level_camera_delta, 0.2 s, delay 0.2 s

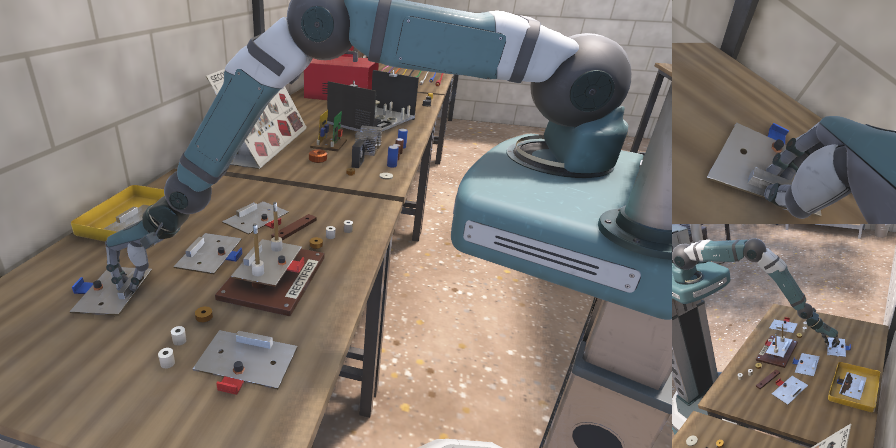R -380 530 706, -13 98 -13, -93 -8 35, 7, tips 15 35 124, 25 54 126, 6 60 125. Base. Camera 552, 1 49 87, 100 -2 0

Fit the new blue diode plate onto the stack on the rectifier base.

R514447504508489492493t503520492i496488495m500492497 B500500500
